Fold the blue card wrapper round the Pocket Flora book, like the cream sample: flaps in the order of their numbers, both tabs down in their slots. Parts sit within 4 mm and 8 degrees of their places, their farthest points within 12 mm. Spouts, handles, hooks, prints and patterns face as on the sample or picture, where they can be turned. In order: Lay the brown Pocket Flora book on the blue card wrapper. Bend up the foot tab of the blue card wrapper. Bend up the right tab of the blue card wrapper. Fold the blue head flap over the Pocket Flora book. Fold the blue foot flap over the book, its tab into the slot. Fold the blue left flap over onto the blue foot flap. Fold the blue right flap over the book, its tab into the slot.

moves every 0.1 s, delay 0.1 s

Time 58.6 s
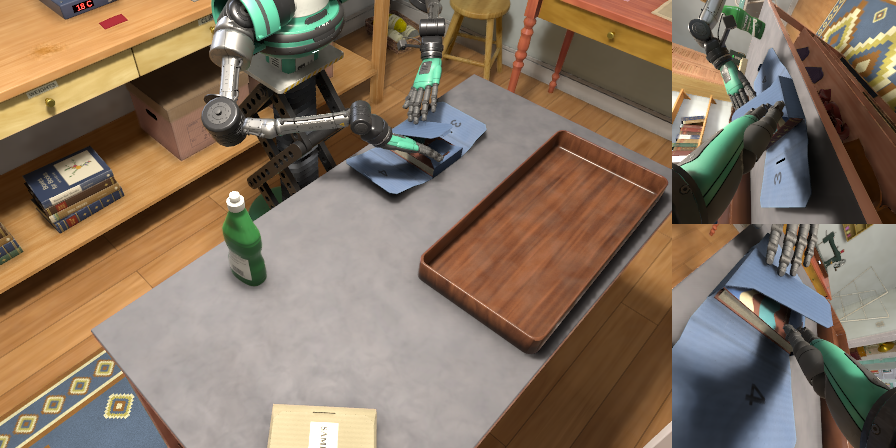C548 R540749512516594471587500550029t556604574i527644596m505653602r482645597l460622585e430713519 L566744579538589477552500585030t555396575i527357597m504346600r482355597l460377585e570715691

Ri500499502 L499501501
hold
Lm500502503r501500500
Ri500500501 Lm500504507
Lm500502504
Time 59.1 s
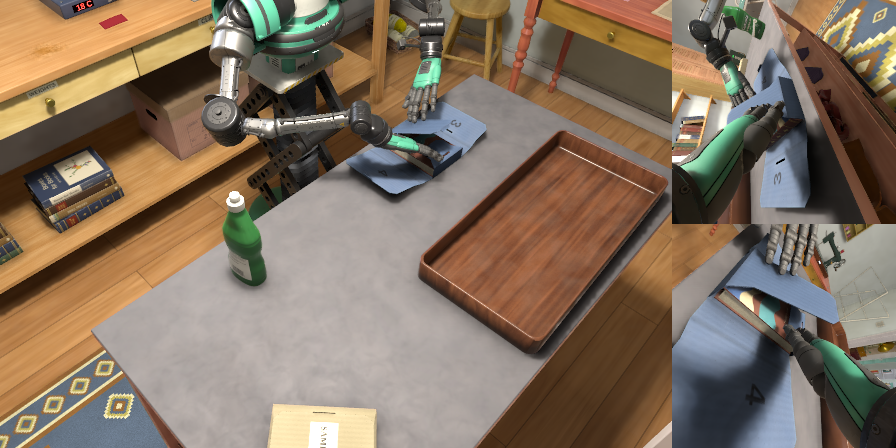C548 R540749512516594471587500550029t556604574i527643597m505653602r482645597l460622585e430713519 L566744579538589477552500585032t555396575i527357597m504343596r482355597l460377585e570715692

Ri501500500
Ri500499500 Lm501503503
Ri500497502 Lm501504504
R500501499i500500499 L500502501m501504505
R499501499i500500501 L499504502
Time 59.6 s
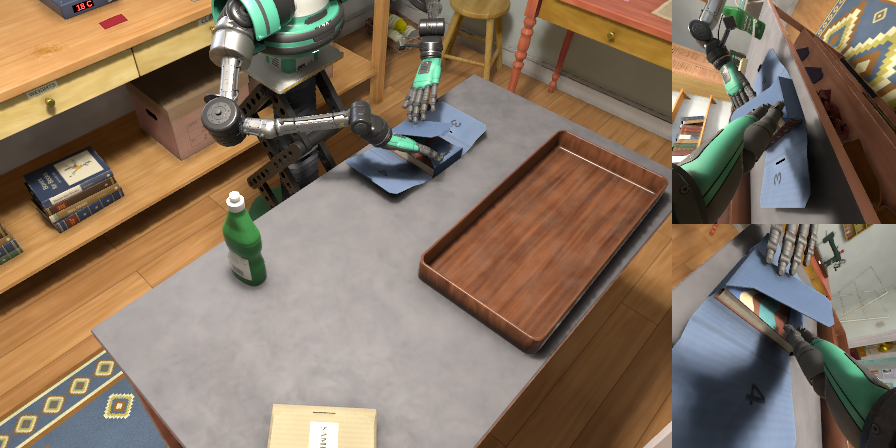C548 R540749512516594471587500550029t556604574i527643597m505653602r482645597l460622585e430713519 L566744579538589477552500585031t555396575i527357597m504345600r483355597l460377585e570715692

R496499496i500501500 L498505502
R491496491i500499501 L498505501
R490495485501498502500 L499504500
R493495482504495504500 L500504500
R501497480506492507500 Lm501501501
